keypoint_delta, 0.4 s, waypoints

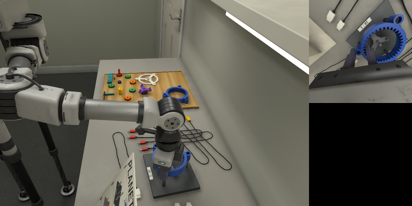R 45 562 422, 0 100 1, 29 -1 96, 30. Base. Camera 641, 1 59 81, 100 -2 0

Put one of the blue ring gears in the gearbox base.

R500510500508501528492501472 B500500500
